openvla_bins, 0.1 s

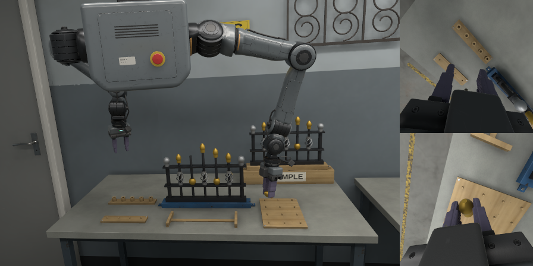R 290 253 1272, -5 98 19, -39 -20 90, 26. L -379 76 1451, -3 91 40, 87 -17 46, 44. Base. Camera 1468, -6 -97 -24

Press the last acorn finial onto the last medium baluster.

112 120 132 127 144 144 0 128 128 128 128 128 128 119 128 128 128
